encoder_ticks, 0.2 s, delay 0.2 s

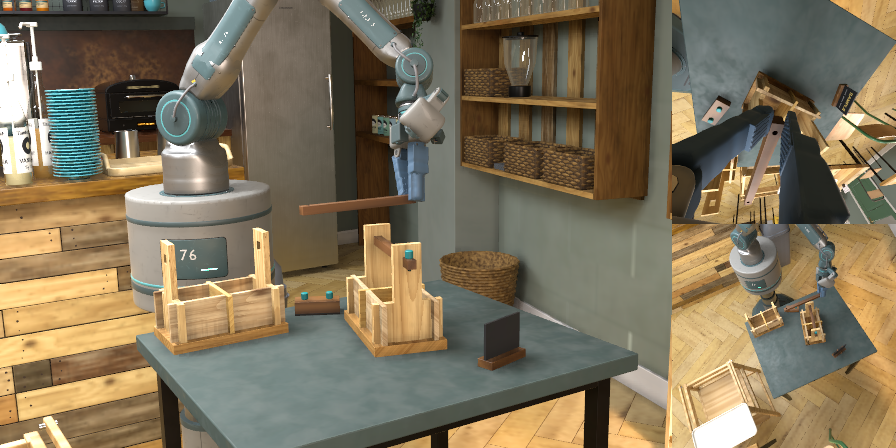R joints -60 32 102 -29 42 147, 385 461 238, 34 -6 -94, 86 42 28, 15. Torso joints 259. Base. Camera 1869 233 481, -98 5 -19, 6 100 -3
1361,2414,3213,1721,2527,3721,15,259,0,0,2048

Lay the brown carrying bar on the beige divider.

1317,2373,3379,1664,2433,3847,7,259,0,0,2048
